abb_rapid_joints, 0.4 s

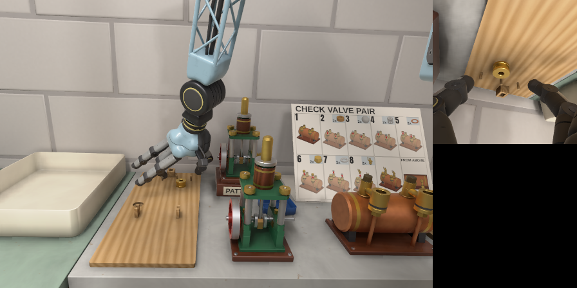R joints -53 67 -4 90 -27 -6 -55, 594 633 64, 30 36 -88, -71 70 4, 87, tips 0 -62 176, 30 125 157, 0 48 178, -30 125 157. Torso joints 775. Base. Camera -63 310 376, 91 29 -29, 32 -95 4
MoveAbsJ [-52.7,66.6,-3.9,90.2,-27.5,-5.5,-54.8], vmax, fine, tool0;
g_MoveTo 86.6;
Set_thumb [0.0,-61.8,176.1];
Set_index [30.3,124.7,157.0];
Set_middle [0.0,48.1,178.1];
Set_ring [-30.3,124.6,156.8];
Set_torso [775.2];
Set_base [0.0,0.0,0.0];

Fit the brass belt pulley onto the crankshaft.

MoveAbsJ [-55.7,67.2,-7.9,90.4,-24.7,-8.2,-53.6], vmax, fine, tool0;
g_MoveTo 60.6;
Set_thumb [0.0,-47.5,176.0];
Set_index [30.3,125.0,156.7];
Set_middle [0.0,36.2,178.2];
Set_ring [-30.3,125.2,157.3];
Set_base [-0.1,0.0,0.0];
